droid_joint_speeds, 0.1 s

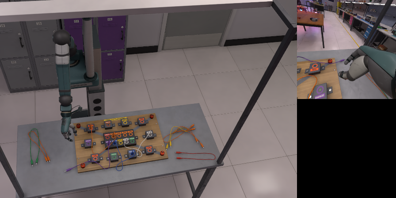R joints -82 32 120 -15 41, 102 561 160, -37 27 -89, 64 77 -2, 17, tips 15 25 125, 16 69 125, 6 44 74. Torso joints 744. Base. Camera 77 1654 1846, -23 -60 -77, -96 24 10

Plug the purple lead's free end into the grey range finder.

[0.02, 0.00, 0.00, 0.00, -0.01, 0.83, 0.000, 0.000, 0.000, 0.000, 0.000, 0.000, 0.000, 0.000, 0.000, 0.000, 0.035, 0.000, 0.00]
